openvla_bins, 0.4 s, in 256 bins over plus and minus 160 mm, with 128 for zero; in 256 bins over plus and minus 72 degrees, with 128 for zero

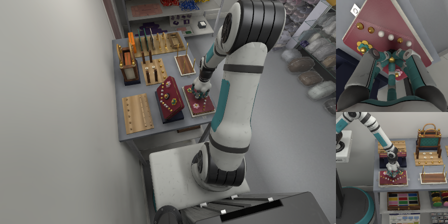R 196 -109 938, 0 49 87, 12 86 -49, 15, tips 0 -16 146, 14 -5 146, 9 12 146, -9 12 146, -15 -5 146. Base. Head -12 60. Camera 825, 0 -50 -87

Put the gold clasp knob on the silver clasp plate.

128 128 128 128 128 128 33 128 121 131 136 125 132 134 136 131 123 135 131 119 126 131 128 128 128 128 128
